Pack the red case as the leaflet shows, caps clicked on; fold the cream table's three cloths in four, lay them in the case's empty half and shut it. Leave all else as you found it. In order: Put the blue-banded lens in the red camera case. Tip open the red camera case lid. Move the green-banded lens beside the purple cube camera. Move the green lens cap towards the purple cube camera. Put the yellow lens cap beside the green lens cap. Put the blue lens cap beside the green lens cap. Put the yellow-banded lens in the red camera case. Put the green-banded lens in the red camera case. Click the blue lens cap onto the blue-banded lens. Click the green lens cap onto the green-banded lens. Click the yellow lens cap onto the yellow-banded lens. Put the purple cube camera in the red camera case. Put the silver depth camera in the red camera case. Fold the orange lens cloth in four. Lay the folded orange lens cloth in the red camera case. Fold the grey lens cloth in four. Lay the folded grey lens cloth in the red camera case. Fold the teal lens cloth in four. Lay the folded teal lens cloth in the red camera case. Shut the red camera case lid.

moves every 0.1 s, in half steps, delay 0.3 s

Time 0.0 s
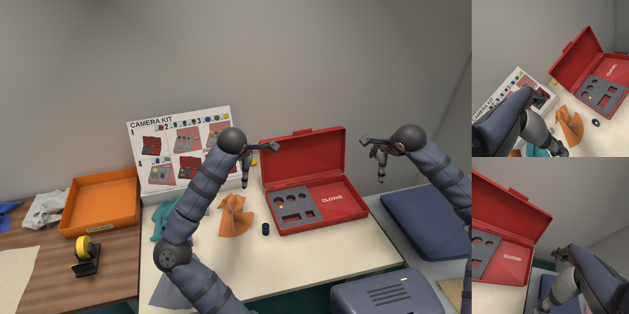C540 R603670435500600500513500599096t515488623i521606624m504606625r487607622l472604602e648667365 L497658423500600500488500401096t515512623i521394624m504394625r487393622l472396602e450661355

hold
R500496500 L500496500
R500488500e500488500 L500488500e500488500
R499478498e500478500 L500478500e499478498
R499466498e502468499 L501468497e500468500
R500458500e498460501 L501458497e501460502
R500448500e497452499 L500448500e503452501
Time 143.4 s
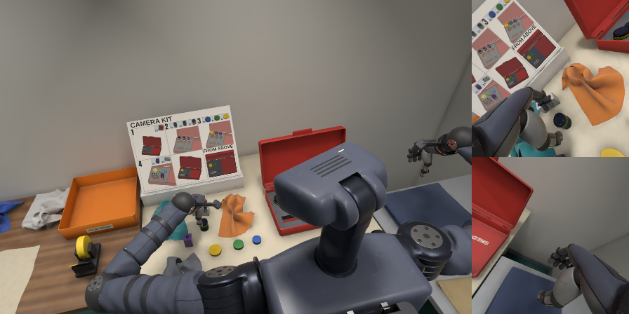C540 R646686451500600500496500600059t515510624i521584625m504584625r487585622l473586609e676654353 L452722432500600500495500400052t516487624i524420626m506420625r490460566l478460559e406680341

L499528503
L499530503
L501530502
L500524500
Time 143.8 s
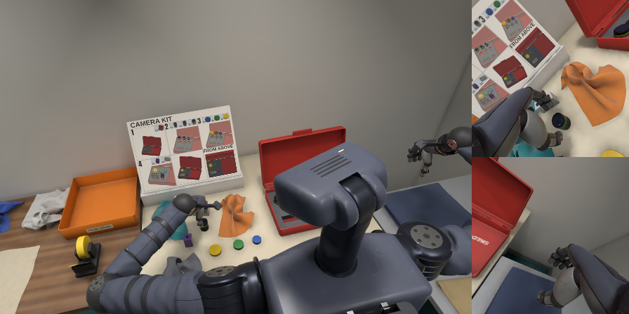C540 R646686451500600500496500600059t515510624i521584625m504584625r487585622l473586609e676654353 L452726433500600500495500400051t516486624i524420626m506421625r490460566l478460559e406682341

L500514500
L500506500
hold
hold
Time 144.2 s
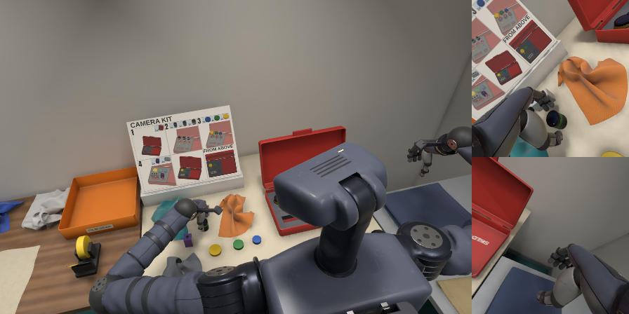C540 R646686451500600500496500600059t515510624i521584625m504584625r487585622l473586609e676654353 L452732433500600500495500400050t516486624i524420626m506421625r490460566l478460559e407684341

hold
Lt499495500i500505500m500505500
hold
Li500505500m500505500
Lt500496500i500506500m500505500
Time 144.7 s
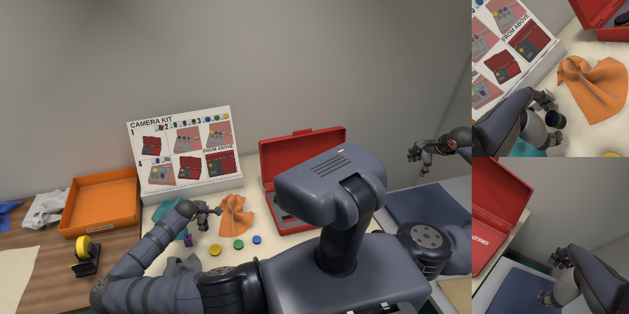C540 R646686451500600500496500600059t515510624i521584625m504584625r487585622l473586609e676654353 L452732433500600500495500400048t515485624i524421626m506422625r490460566l478460559e407684341

Li500506500m500505500
Lt500497500i500506500m500505500
Lt500496500i500506500m500505500
Li500506500m500505500
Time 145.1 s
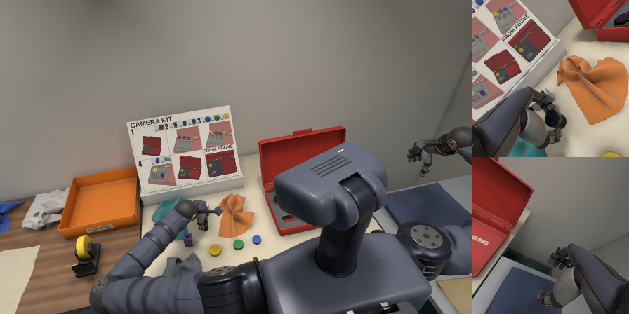C540 R646686451500600500496500600059t515510624i521584625m504584625r487585622l473586609e676654353 L452732433500600500495500400037t515480624i524428626m506428625r490460566l478460559e407684341

Lt500496500i500506500m500505500
Lt500499500i500502499m500501499
Lt501493499i499503499m500502499r500500499
Lt501487497i499505498m500504498r500500497l501500498
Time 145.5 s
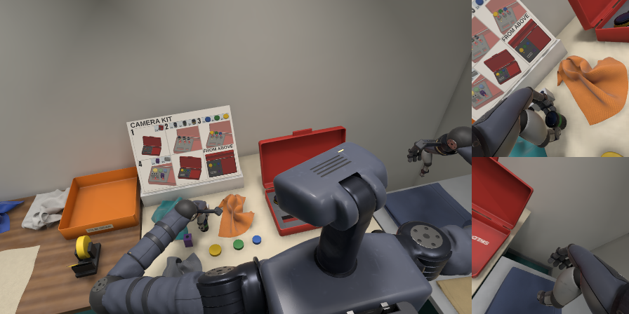C540 R646686451500600500496500600059t515510624i521584625m504584625r487585622l473586609e676654353 L452732433500600500495500400029t515478624i524434626m506434626r490460566l478460559e407684341

Lt501484497i499507498m500506498
Li499508498r500500497l501500497
Li499509498m500507498r500500497
Ll500500498
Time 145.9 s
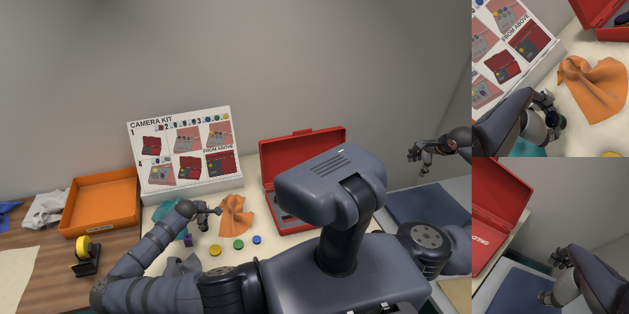C540 R646686451500600500496500600059t515510624i521584625m504584625r487585622l473586609e676654353 L452732433500600500495500400027t515477624i524434626m506434625r490460564l479460558e407684341

Lr500500497l500500498
hold
Lr500499497l500499498
hold
Lt502485496r500499498l500499498
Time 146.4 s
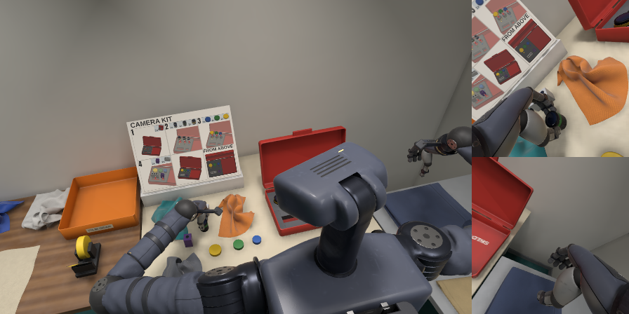C540 R646686451500600500496500600059t515510624i521584625m504584625r487585622l473586609e676654353 L452732433500600500495500400027t515477624i524435626m506435625r490460560l479460554e407684341

L500488500
L500468500r499499498l500499498
L503442501e493476508
L508424502
L527428508
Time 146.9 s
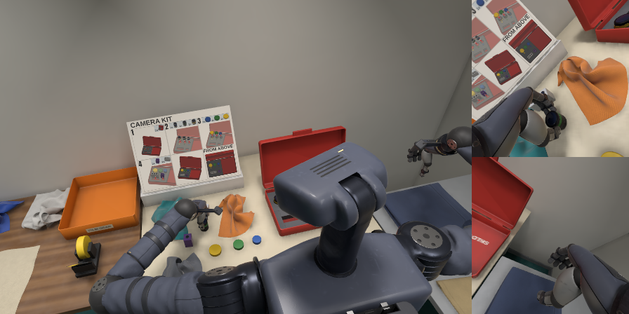C540 R646686451500600500496500600059t515510624i521584625m504584625r487585622l473586609e676654353 L452729433500600500495500400027t515476624i524435626m506435625r490459557l478459552e407683341

L554452516
L575478526498498501500
L583492528500496500500
L586498529
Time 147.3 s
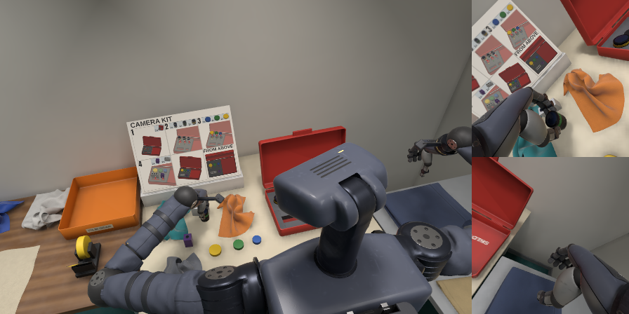C540 R646686450500600500496500600059t515510624i521584625m504584625r487585622l473586609e676654353 L458716435500600500495500400027t515476624i524435626m506435625r490458556l478458551e408681347

L585498527500498500500
L585498527
L585498527500498500500e554510571
L585498527500496500500
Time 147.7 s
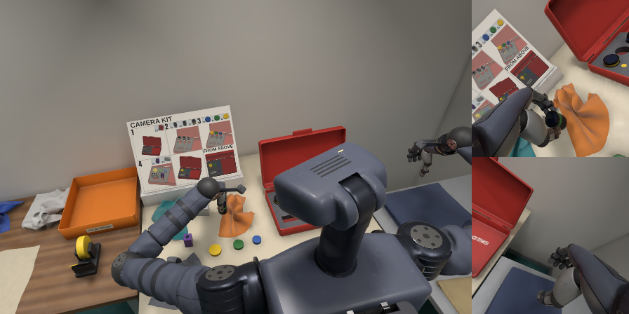C540 R646686451500600500496500600059t515510624i521584625m504584625r487585622l473586609e676654353 L476715441500600500497500400027t515476624i524435626m506435625r490458556l478458551e417687364

L583498528
L585500527
L585500527502498499500
L585498527
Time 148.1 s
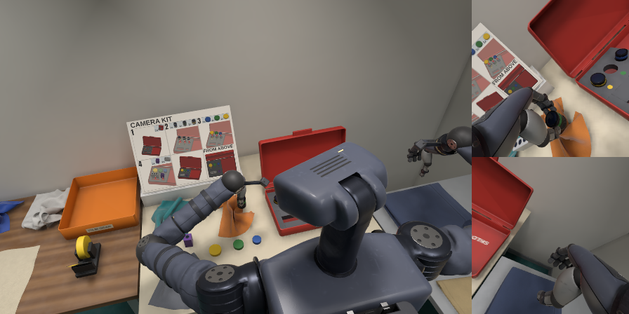C540 R646686451500600500496500600059t515510624i521584625m504584625r487585622l473586609e676654353 L494714447500600500499500400027t515476624i524435626m506435625r490458556l478458551e430689379

L585498527500498500500
L583498528501496502500e573490547
L583498528
L585498527502498499500
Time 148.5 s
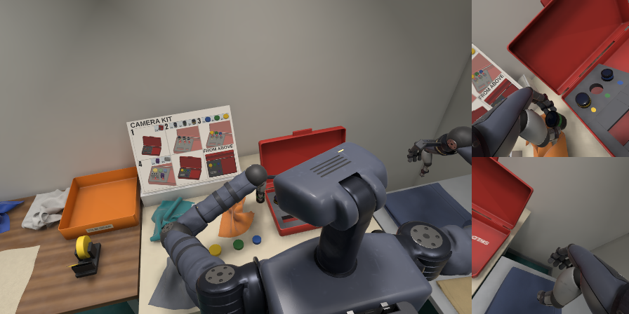C540 R646686451500600500496500600059t515510624i521584625m504584625r487585622l473586609e676654353 L513714453500600500501500400027t515476624i524435626m506435625r490458556l478458551e445690390

L585498527
L576512523500498500500
L561534520500498500500
L538546511
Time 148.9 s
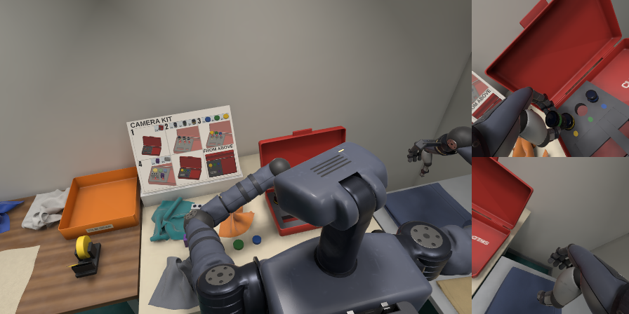C540 R646686451500600500496500600059t515510624i521584625m504584625r487585622l473586609e676654353 L531714459500600500503500400027t515476624i524435626m506435625r490458556l478458551e462688398

L514544506
L502530499
R499498498 L497512499
Le495496503
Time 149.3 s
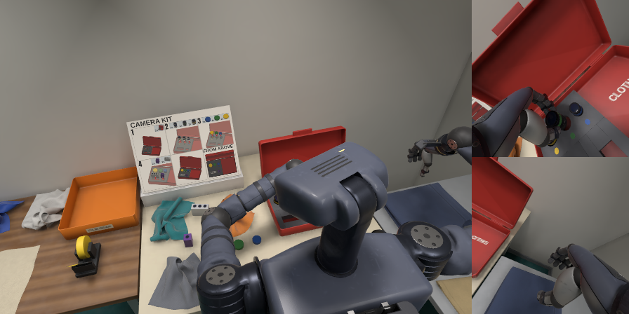C540 R647686451500600500496500600059t515510624i521584625m504584625r487585622l473586609e676654353 L540722462500600500504500400027t515476624i524435626m506435625r490458556l478458551e471691399

hold
hold
hold
hold
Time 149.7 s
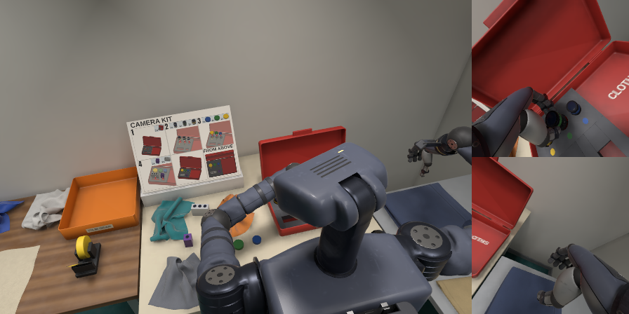C540 R646686450500600500496500600059t515510624i521584625m504584625r487585622l473586609e676654353 L540724462500600500504500400027t515476624i524435626m506435625r490458556l478458551e471691399

hold
L500504500
L503508501
L503510501
L500508500
L497510499
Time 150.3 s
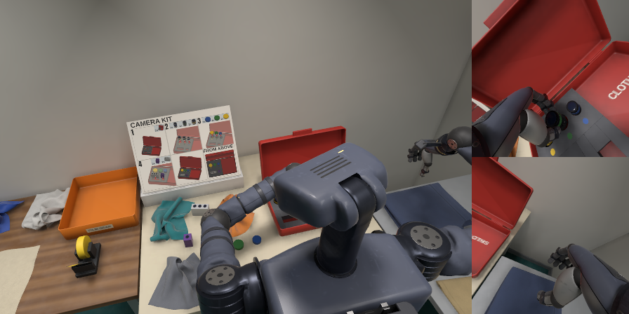C540 R646686451500600500496500600059t515510624i521584625m504584625r487585622l473586609e676655353 L540725462500600500504500400027t515476624i524435626m506435625r490458556l478458551e471691399

L499510498
L500510500
L500508500
L500508500
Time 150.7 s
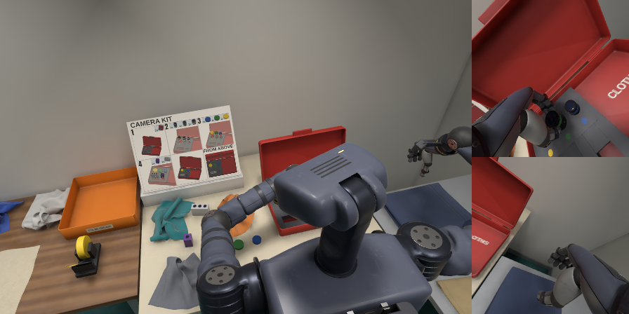C540 R646686451500600500496500600059t515510624i521584625m504584625r487585622l473586609e676655353 L540726463500600500503500400027t515476624i524435626m506435625r490458556l478458551e471692399

L500510500
L500510500
L500508500
L500508500
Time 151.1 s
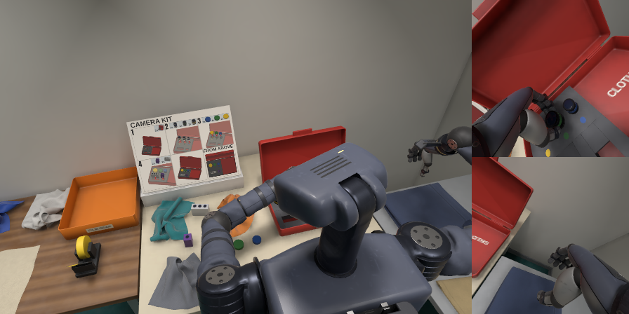C540 R646686451500600500496500600059t515510624i521584625m504584625r487585622l473586609e676655353 L540728463500600500503500400027t515476624i524435626m506435625r490458556l478458551e471693398

L499508498
L499506498
hold
hold
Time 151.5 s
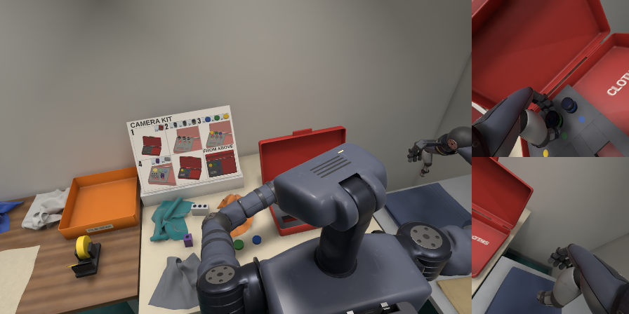C540 R646686451500600500496500600059t515510624i521584625m504584625r487585622l473586609e676655353 L540731463500600500503500400027t515476624i524435626m506435625r490458556l478458551e471694398

Lt501493499i499505499m500503499
Lt500501500i500501500m500501500
Lt500501500i500498500m500498500
Lt500502500i500497500m500497500
Lt500503500i500496500m500496500
Lt500507500i500491500m500491500r500501502l500501501
Lt500504500m500493500r500501506l500501503
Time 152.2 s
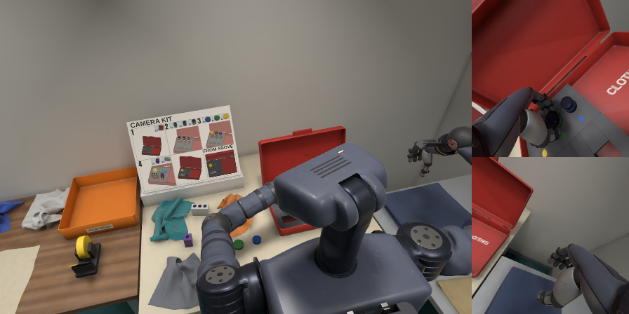C540 R646686450500600500496500600059t515510624i521584625m504584625r487585622l473586609e676655353 L540731462500600500503500400030t515478624i524433626m506433626r490458556l478458551e471694398

Lt500501500r500501505l500501503
Li500499499l501501505
Lr500500502
Lt500499500r500500502l500500503
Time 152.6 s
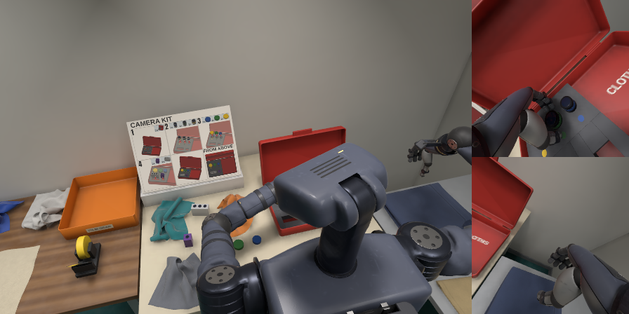C540 R646686451500600500496500600059t515510624i521584625m504584625r487585622l473586609e676655353 L540732462500600500503500400044t515483624i524424626m506425626r490459561l478459554e471694398

Lr500500502l500500502
Lr500500502
Lr500500502
Lr500500502l501500501
L500488500t500501500i500499500m500499500
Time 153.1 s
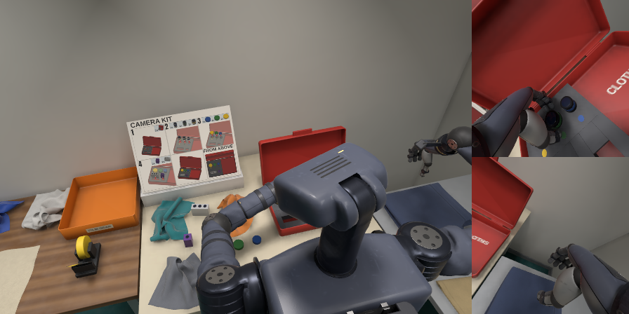C540 R646686451500600500496500600059t515510624i521584625m504584625r487585622l473586609e676655353 L540731462500600500504500400042t515482624i524425625m506425626r490459564l478460558e471694398

L500466500
L494446494t500502500i500498500m500498500l500501501
L485434481
L469444464500504500500e459482499
L456470447500508500500t500501500e438496486
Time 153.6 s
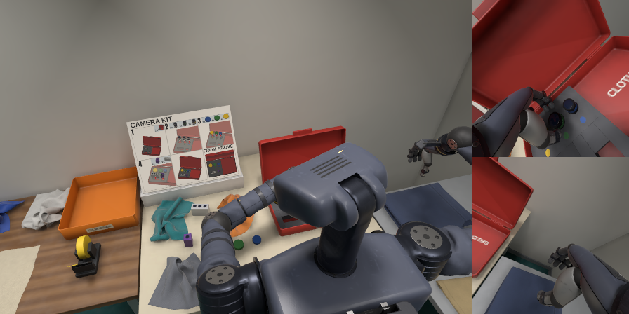C540 R646686451500600500496500600059t515510624i521584625m504584625r487585622l473586609e676655353 L540725462500600500503500400044t515483624i524424625m506424626r490459566l479460559e470692399

L445492436500508500500t500501500m500499499e429510474
L443498431497508499500e428514468
L443498431498510501500t500501500i499499500m500499500
L445500432498510501500
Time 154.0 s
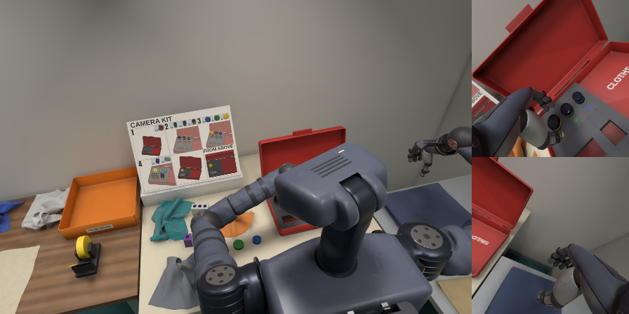C540 R646686451500600500496500600059t515510624i521584625m504584625r487585622l473586609e676654353 L531717452500600501499501400046t515484624i524423625m506423625r490460566l478461560e459691396

L445500432498508501500t500501500i500499500m500499500
L443500431498508501500
L443504431498508501500t500501500i500499500m500499500
L446514434497508499500
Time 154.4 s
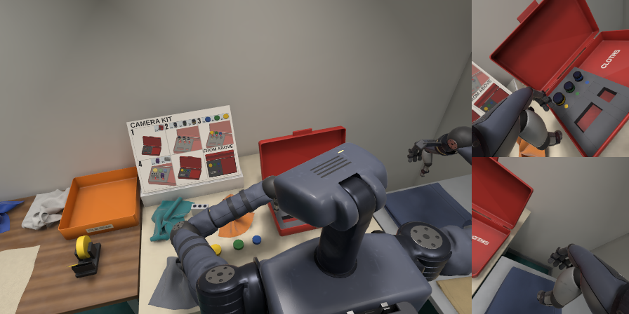C540 R646686451500600500496500600059t515510624i521584625m504584625r487585622l473586609e676655353 L519717437500600501493501400048t515485624i523422625m506421625r490460566l478461560e444694388

L452530440499508498500
L457552450e448510433
L468558462e463510443
L479546477
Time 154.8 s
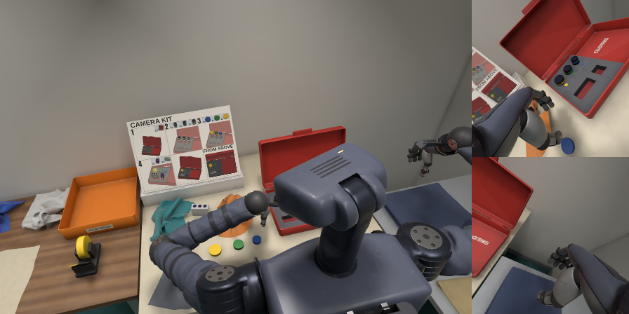C540 R646686450500600500496500600059t515510624i521584625m504584625r487585622l473586609e676655353 L508720423500600501487501401050t515485624i523421625m506421625r490460566l478461560e430696375

L489526488
L497510495
hold
L500500500
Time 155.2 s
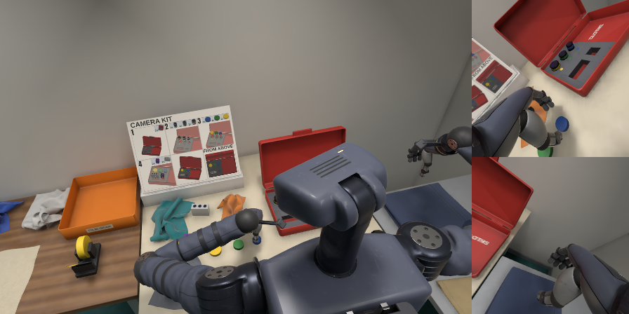C540 R646686450500600500496500600059t515510624i521584625m504584625r487585622l473586609e676654353 L503729417500600500486500401050t515486624i523421625m506421625r490460566l478461560e424698365

hold
L498504501
L500510500
L500518500
L500524500
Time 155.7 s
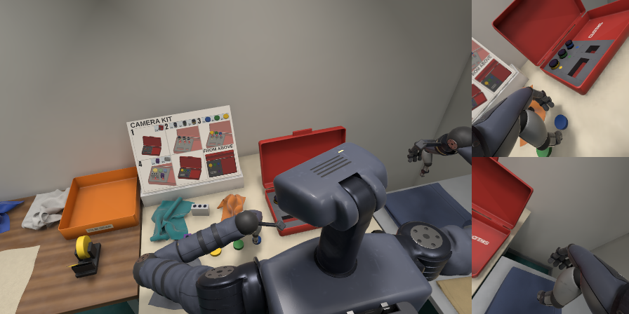C540 R646686450500600500496500600059t515510624i521584625m504584625r487585622l473586609e676654353 L503730417500600500486500401050t515486624i523421625m506421625r490460566l478461560e424698365

L499526498
L499526498
L500524500
L500518500
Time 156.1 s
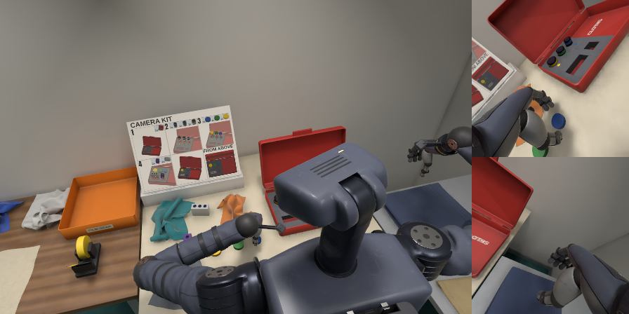C540 R646686451500600500496500600059t515510624i521584625m504584625r487585622l473586609e676654353 L503734417500600500486500401050t515486624i523421625m506421625r490460566l478461560e424699364

L500508500
hold
hold
Lt500495500i500504500m500504500
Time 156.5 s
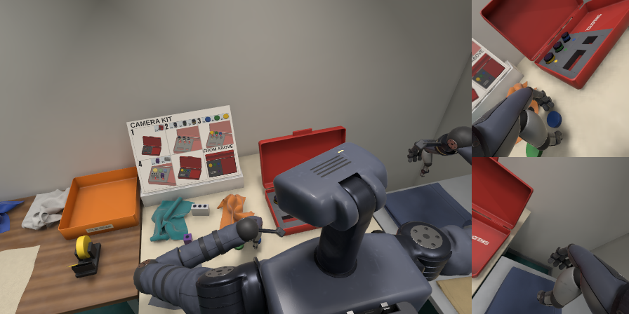C540 R646686451500600500496500600059t515510624i521584625m504584625r487585622l473586609e676654353 L503738417500600500486500401050t515486624i523421625m506421625r490460566l478461560e424701362

Lm500505500
Lt500495500i500505500m500505500
Lt500496500i500504500m500505500
Lt500496500i500504500m500505500
Lt500496500i500504500m500505500
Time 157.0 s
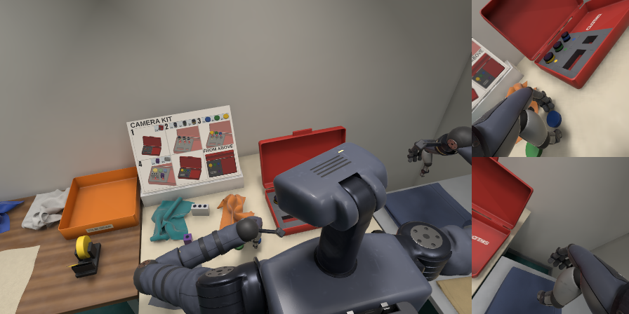C540 R646686451500600500496500600059t515510624i521584625m504584625r487585622l473586609e676654353 L503738417500600500486500401041t515481624i523425625m506425625r490460566l478461560e424701362

Lt500496500i500504500m500505500
Lt500496500i500504500m500505500
Lt500496500i500504500m500505500
Lt500501500i500504500m500500499
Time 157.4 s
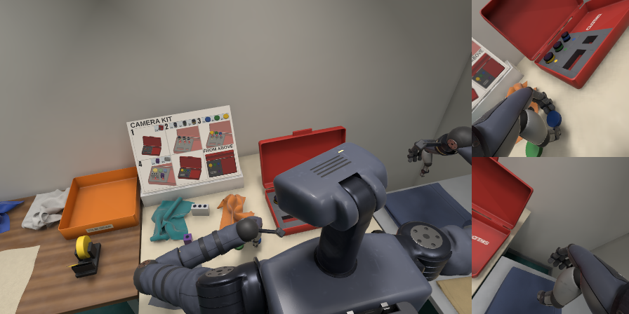C540 R646686451500600500496500600059t515510624i521584625m504584625r487585622l473586609e676654353 L503738417500600500486500401031t515477624i523430625m506431625r490460566l478461560e424701362

Lt500497499i501500500m500502499
Lt501489497i500502499m500504498r500500499l501500498
Lt501483496i499504499m500507498r500500497
Lt501487497l501500497
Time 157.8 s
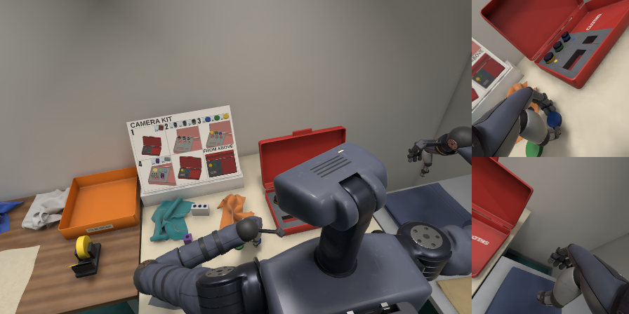C540 R646686450500600500496500600059t515510624i521584625m504584625r487585622l473586609e676654353 L503738417500600500486500401029t515477625i524433625m506433625r490460566l478461560e424701362

Lr500500497
Li499506499r500500497l501500497
hold
Lr500500497l500500498
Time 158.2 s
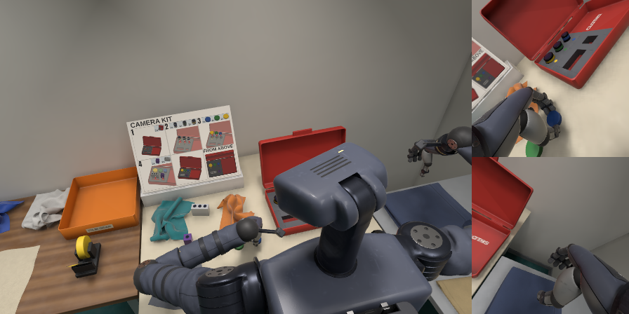C540 R646686450500600500496500600059t515510624i521584625m504584625r487585622l473586609e676654353 L503738417500600500486500401027t516474624i524432625m507433625r490460563l479461557e424701362

Ll500500498
Li499506498r500499497l500500498
hold
L500498500r500499498l500499498
L500480500
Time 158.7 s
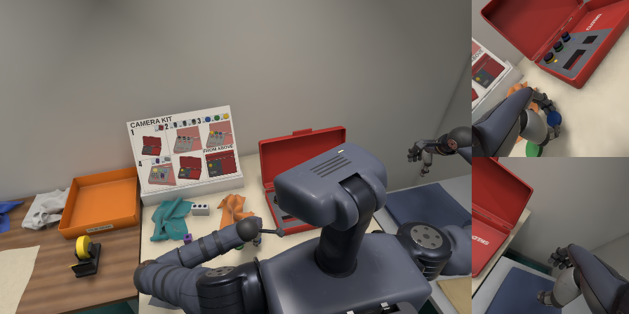C540 R646686450500600500496500600059t515510624i521584625m504584625r487585622l473586609e676654353 L503738417500600500486500401027t516474624i523432625m507433625r490460559l479461553e424701362

L500456500
L501434502r500499499l500499499
L505422504e506468540
L519428519e523470556
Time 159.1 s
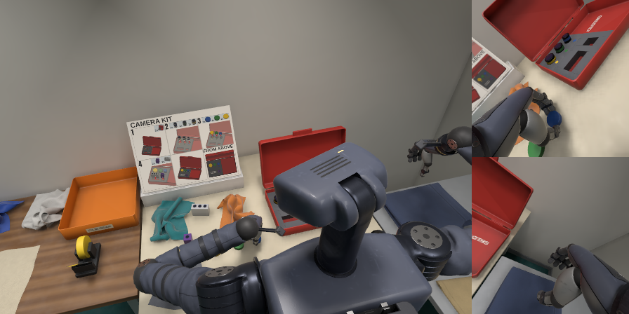C540 R646686451500600500496500600059t515510624i521584625m504584625r487585622l473586609e676654353 L503734417500600500486500401027t516474624i523432625m507433625r490459557l479460552e424700363

L537446535498498501500r499499499l500499500e542482566
L552470550498496501500t500487497m499507498
L560486556
L562494560500496500500r500499500
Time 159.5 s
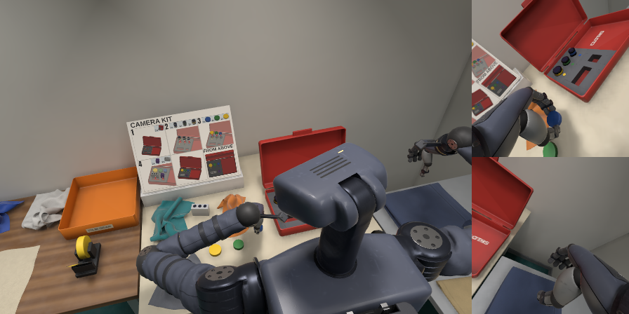C540 R646686450500600500496500600059t515510624i521584625m504584625r487585622l473586609e676654353 L507720421500600500487500401027t516474624i523432625m507433625r490458556l478459551e429694374

L562496560t501485496i499507498m500508497
L561498558502498499500t501484496m500509497
L561496558503496501500
L562496560e566484542
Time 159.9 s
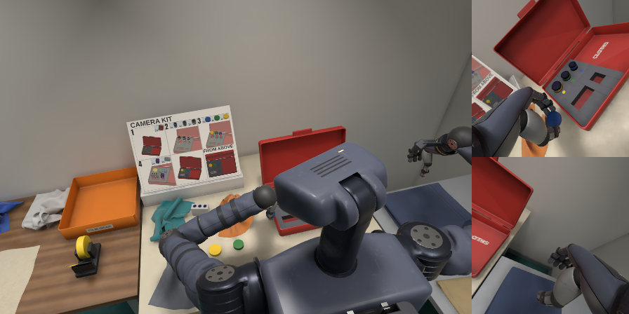C540 R646686451500600500496500600059t515510624i521584625m504584625r487585622l473586609e676654353 L520717434500600499490499401026t515474624i523433625m506433625r490457556l478458551e443694387

L562496560502498499500
L561496558502496499500
L561496558
L561496558502498499500
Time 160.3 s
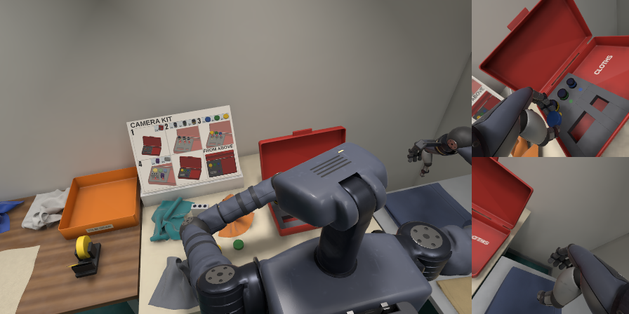C540 R647686451500600500496500600059t515510624i521584625m504584625r487585622l473586609e676654353 L533717447500600500492500400026t515474624i523433625m506434625r490457556l478458551e458692395

L559500559502496499500e564466527
L552516551e549456524
L541532542e536462517
L521538523e516476509
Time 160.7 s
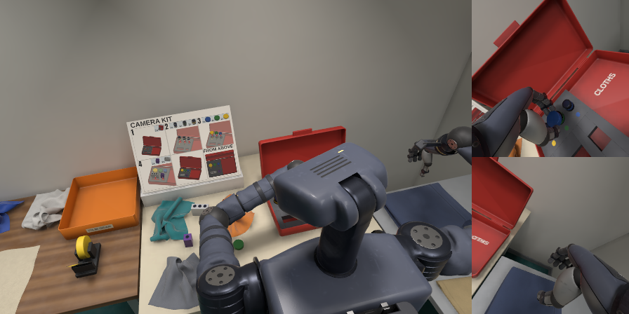C540 R646686450500600500496500600059t515510624i521584625m504584625r487585622l473586609e676655353 L546716459500600500494500400026t515474624i523433625m506434625r490457556l478458551e473687401

L506534506e498484505
L498522501e492492502
L496508500
hold
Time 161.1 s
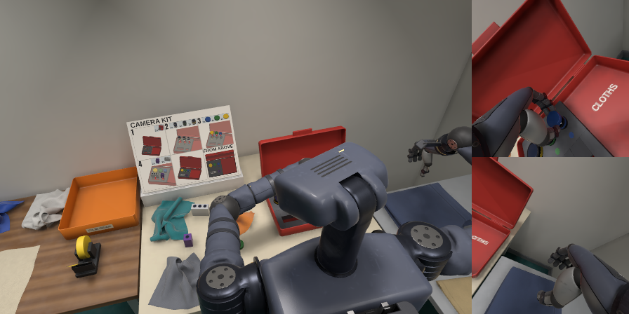C540 R647686451500600500496500600059t515510624i521584625m504584625r487585622l473586609e676654353 L552723465499600500495500400026t515474624i523433625m506434625r490457556l478458551e478681404

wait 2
L500502500
L499504498e499490503
L499506498e496482505
L500506500e497486504
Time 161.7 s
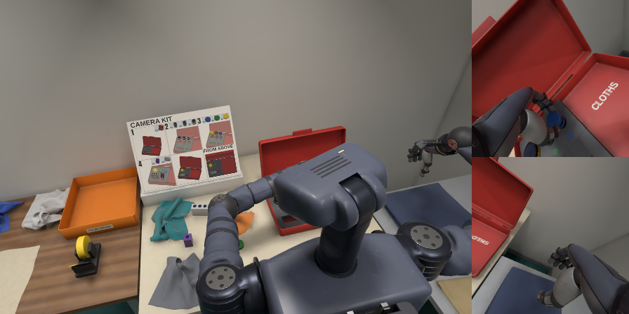C540 R646686451500600500496500600059t515510624i521584625m504584625r487585622l473586609e676655353 L552724465500600500495500400026t515474624i523433625m506434625r490457556l478458551e477680404

L500506500e501496502
L500504500
L500504500
L500506500
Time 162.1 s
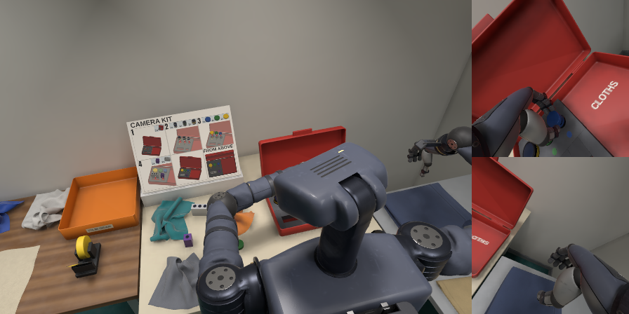C540 R646686450500600500496500600059t515510624i521584625m504584625r487585622l473586609e676654353 L552726465500600500495500400026t515474624i523433625m506434625r490457556l478458551e477678405

L499506498
L499506498
L500506500
L500508500
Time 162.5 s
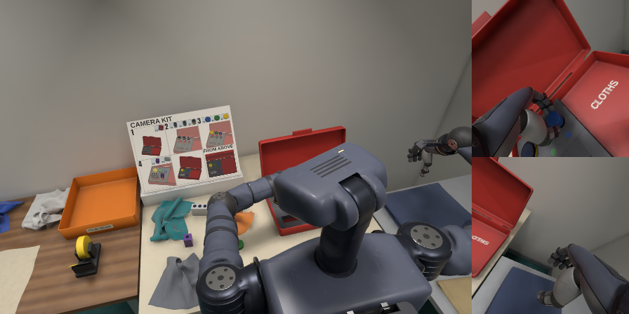C540 R646686450500600500496500600059t515510624i521584625m504584625r487585622l473586609e676654353 L552727465500600500495500400026t515474624i523433625m506434625r490457556l478458551e477678405

L500510500
L500500500
hold
hold
